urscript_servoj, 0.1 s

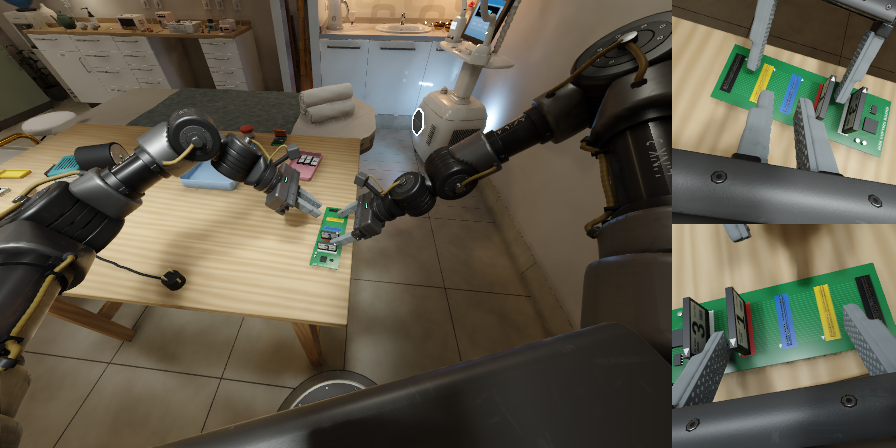R joints -65 145 34 124 3 -10 -85, 494 -106 882, 29 68 -67, 92 -39 0, 92. L joints 80 17 -68 89 -69 12 -121, 521 -51 936, -13 -70 -70, -97 23 -5, 18. Torso joints 642. Base. Camera 123 -16 1335, 64 -14 -76, -21 -98 0
servoj([-1.1398, 2.5350, 0.5954, 2.1685, 0.0457, -0.1806, -1.4909]) # right
rq_move(43) # right
servoj([1.3914, 0.2903, -1.1915, 1.5583, -1.2011, 0.2059, -2.1133]) # left
rq_move(213) # left
set_torso([0.642])
set_base([0.000, 0.000, 0.0000])

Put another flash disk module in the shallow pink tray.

servoj([-1.1558, 2.5540, 0.5885, 2.1521, 0.0302, -0.1831, -1.4859]) # right
servoj([1.3852, 0.2778, -1.2257, 1.5651, -1.2079, 0.3135, -2.1835]) # left
set_torso([0.640])
set_base([0.000, 0.000, -0.0003])
